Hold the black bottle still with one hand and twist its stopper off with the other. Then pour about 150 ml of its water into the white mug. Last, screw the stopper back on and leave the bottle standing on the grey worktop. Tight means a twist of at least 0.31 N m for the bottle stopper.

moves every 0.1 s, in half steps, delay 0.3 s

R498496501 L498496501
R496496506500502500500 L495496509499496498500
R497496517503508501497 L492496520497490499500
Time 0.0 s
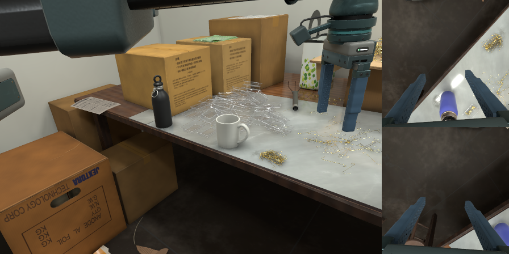C526 R569556279500600500494500600080e544493276 L564556362500600499494500600080e539493361

R493496537506516504500 L481496544492480497500
R492496557511524504493 L472494571488466494500
R486494578512532506500 L460494597484454494500
R482492593513540509496 L452492609481446493500
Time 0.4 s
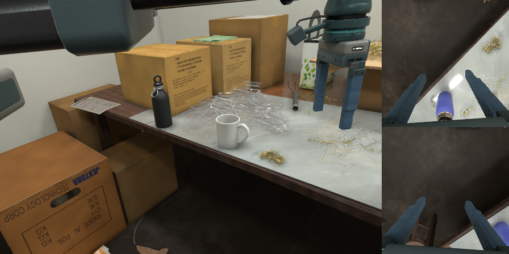C526 R568556283499600502501498600080e544493279 L562556367501600497486503599080e537493367

R478490599515544513500 L446490614479440492500
R477490600516544515497 L439488613479438492500
R474488599513542518500 L435486611479438492500
R470486601511542519496 L432484608479438492500
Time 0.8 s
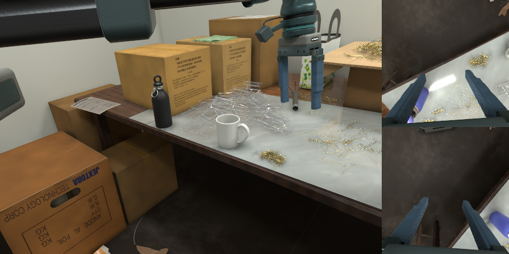C526 R565555302494599513529489595070e544493289 L553555390509598485449518584080e522493393

R469486599512542521500 L430482604477438493500
R466484596510542522497 L426480600476438491500
R463482595509542524500 L423478594476440491500
R461480594508540527497 L419476591476440491500
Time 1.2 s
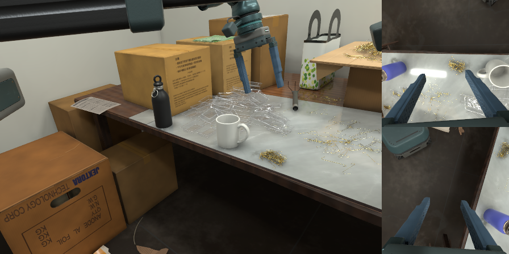C526 R559554324486596525560488579063e543493302 L538552414524594476419533548080e501493417

R458478593505538529500 L419474590476438491500
R456478589503538530500 L416472584475440490500
R454476586501538530500 L414470581474440488500
R453474587502536532500 L410468576472440489500
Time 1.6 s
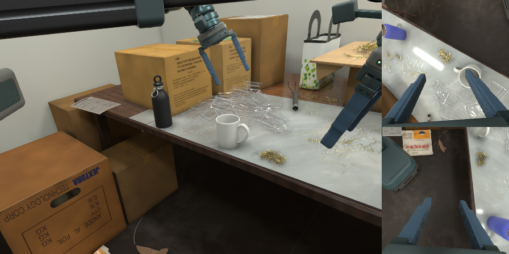C526 R550550345477591535582499557057e541493315 L521548434542587474410543499080e475493434

R449474584500536533500 L408468572472442489500
R448474582497534535500 L407468569472442487500
R446472581495532536500 L404464563471442485500
R444470578494532538500 L400464561472442482500
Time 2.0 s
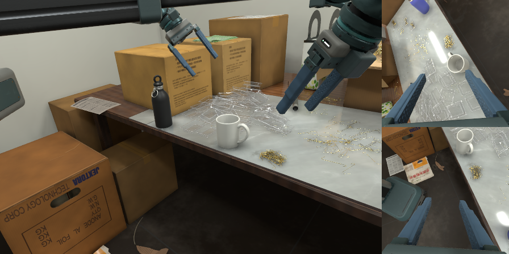C526 R540546364466584543592521532057e538493327 L502542452560577480425545451080e449493444

R440468575492530539500 L398462555472444482500
R441468572491528537500 L396460552471444481500
R440468570488528539500 L393460549470444479500
R438466569487526542500 L391458545471444476500
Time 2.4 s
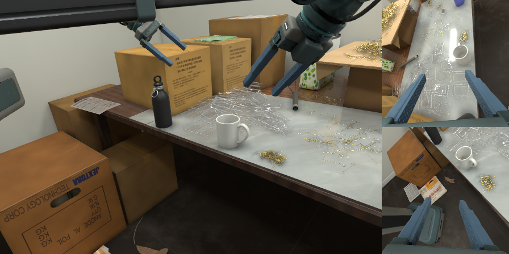C526 R529541380456576547589544511057e535493337 L483536464573567492456538419080e429493447

R438466565486524540500 L394458537471448476500
R441468557484520536500 L399460530474454477500
R449472546486516531500 L414466523479460479500
R459476535488514526500 L430472516482468482500
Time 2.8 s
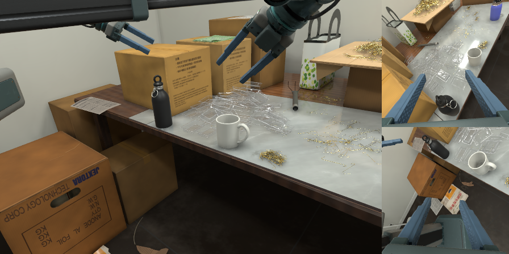C526 R515534397443565550569571486057e529493352 L457526476584553513504518402080e399493443

R472480524492510520500 L449478509489478485500
R482486513494506512500 L468484507494486492500
R490492507498502505500 L483492501497492495500
hold
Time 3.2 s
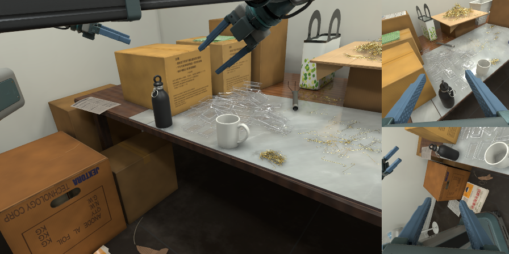C526 R506530405436559550553581473057e526493359 L442521480586544526528503404080e387493439

L499496498500500500500
R498496496500500500500
hold
L498496496
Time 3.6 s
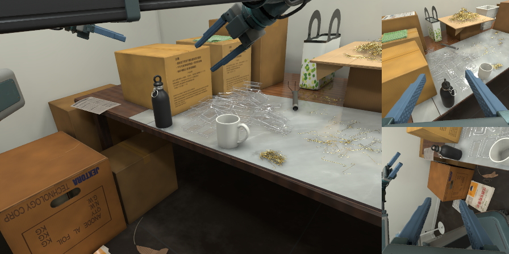C526 R505529407435557550549582471057e525493361 L439520481586542530533500406080e384493437

hold
R498494496
hold
R498496496
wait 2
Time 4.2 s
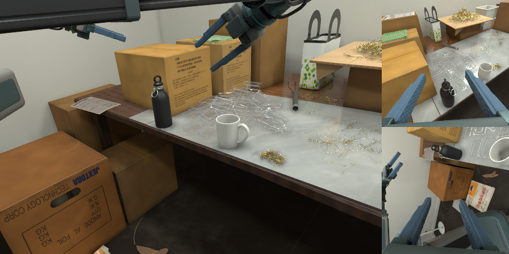C526 R504529407435557550549582471057e525493361 L439520481586542529533500405080e384493437

hold
R496502497e500506500 L499502498e500506500
R496510497e500514500 L499510498e500514500
R499520498e500524500 L499520498e500524500
R499528498e501532502 L498528496e499532498
R499536498e500538500 L498536496e500538500
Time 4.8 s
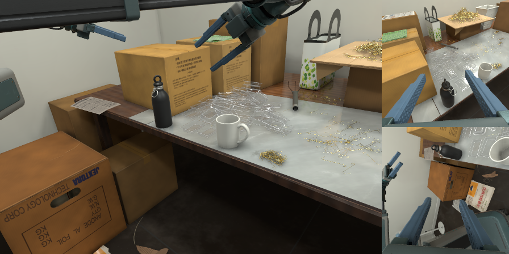C526 R504529407435557550549582471057e525493361 L439520481586542529533500405080e384493437

R499542498e498542501 L497542499e500542500
R499550498e497544504 L497550499e503544501
R499552498e495544504 L499552498e503544501
R498550496e496544502 L498550496e502544499
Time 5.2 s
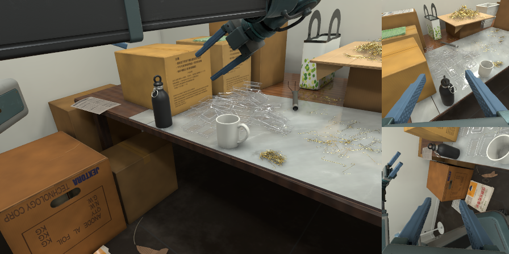C526 R504537407435557550549582471057e525502361 L439528481586543529533500405080e384502437

R498548496e498544501 L498548496e502544499
R499546498e498544501 L499546498e500544500
R499544498e501544502 L499544498e500544500
R497544499e500544500 L499544498e500544500
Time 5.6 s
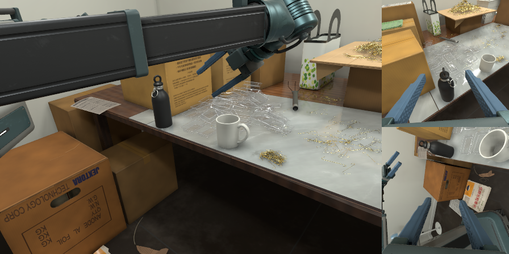C526 R504548407436558550550581470057e524512361 L439539481585544529533500405080e384512437

R499548498e498544501 L499548498e500544500
R499548498e498544501 L499548498e500544500
R499548498e498544501 L497546499e500544500
R498548496e498544501 L496546497e500544500
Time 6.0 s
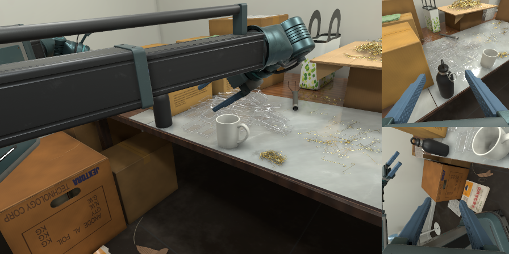C526 R504558407435558550550581470057e524522361 L439549481585544529533500405080e384522437

R499546498e498544501 L498546496e502544499
R499546498e500544500 L499546498e502544499
R499546498e500544500 L499546498e500544500
R499546498e500544500 L499544498e500544500
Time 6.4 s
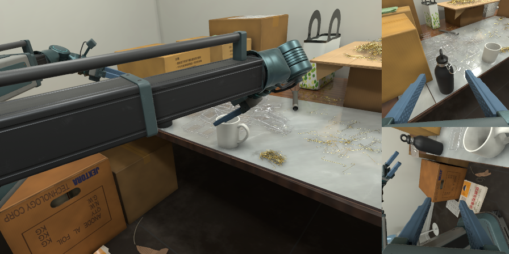C526 R504568407436558550550581470057e524532361 L439559481585544529533500405080e384532437

R499544498e500544500 L499544498e500544500
R497544499e500544500 L499546498e500544500
R497546499e498544501 L499546498e500544500
R499546498e500544500 L499544498e500544500
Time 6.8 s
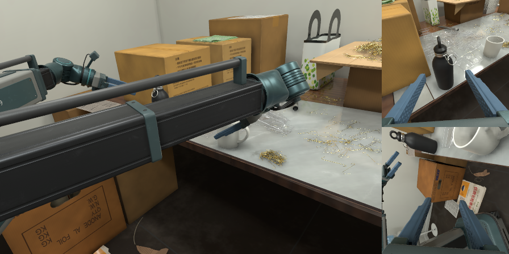C526 R504577407436558550550581470057e524540361 L439568481585544529533500405080e384540437

R499546498e500544500 L497544499e500544500
R498546496e500544500 L496546497e500544500
R498546496e498544501 L498546496e502544499
R499544498e500544500 L499542498e500544500
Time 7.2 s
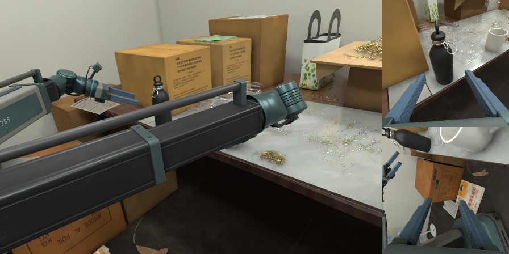C526 R504587407436558550550581470057e524550361 L440578481585544529533500405080e384550437

R499536498e504544498 L499536498e500544500
R499528498e504536498 L499528498e497536499
R499516498e502524499 L499518498e500524500
R497506499e501510502 L499506498e500510500
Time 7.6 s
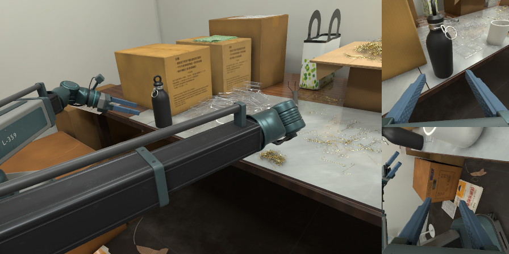C526 R504598407435557550550582471057e525562361 L439589481585543529533500405080e384562437

hold
R499496498
hold
hold
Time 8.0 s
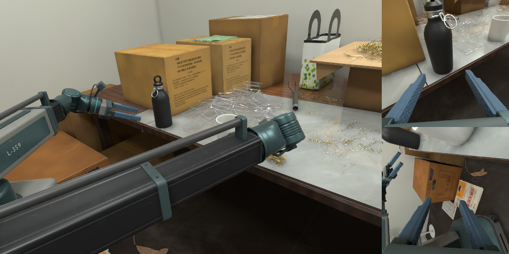C526 R504601407435557550549582471057e525566361 L439593480586542529533500405080e384566437

hold
L505496502
L512496506
L520496510500498500500
L525496515
L526496517
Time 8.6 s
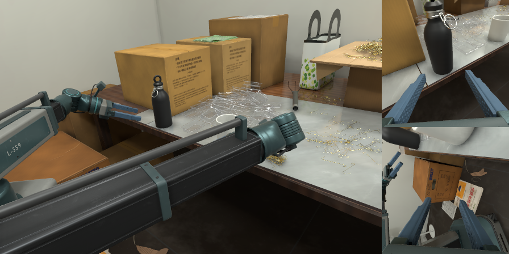C526 R504601407435556551549582471057e525566360 L440592481586542529532500405080e385566438

L526496517
L526496517
L529496515
L536496514
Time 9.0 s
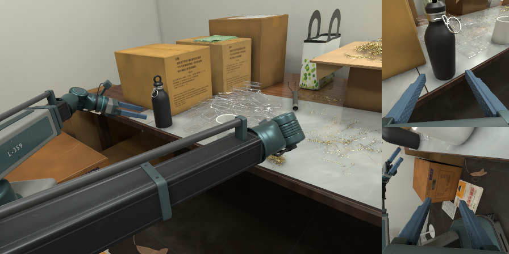C526 R504601407435557551549582471057e525566361 L446592484585542530533500406080e390566441

L543494515502500499500
L547494515
L547496515
L539496512
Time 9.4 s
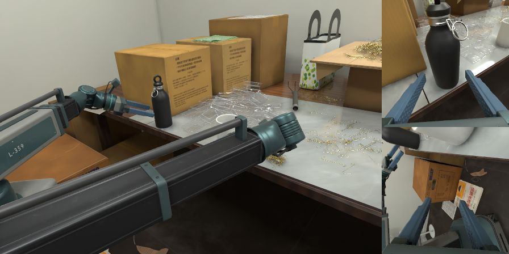C526 R504601407435557551549582471057e525566361 L453593488585542530533500406080e396566445

L531496510
L520496506
L512496503
L504496500
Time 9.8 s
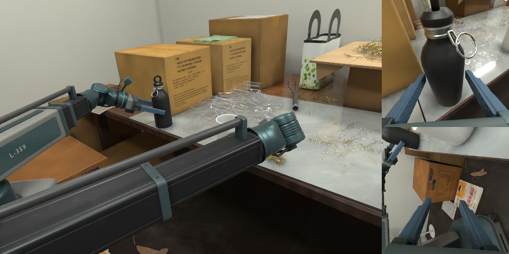C526 R504601407435557550549582471057e525566361 L463592492585542530533500406080e404566449

hold
L499496498500500500477
hold
hold
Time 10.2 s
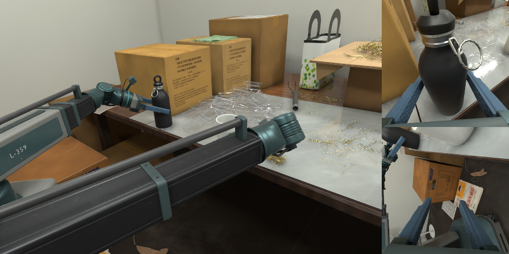C526 R504601407435556551549582471057e525566361 L466592493585542530533500406080e405566449

hold
hold
hold
hold
hold
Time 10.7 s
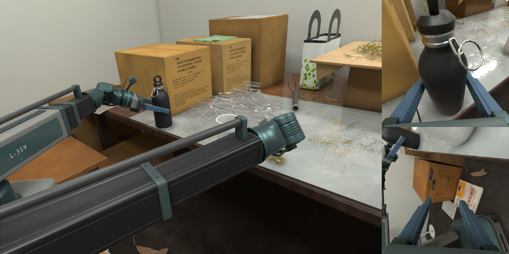C526 R504601407435556551549582471057e525566360 L466592493585542530533500406071e405566450

hold
hold
L496494497
hold
L496494497
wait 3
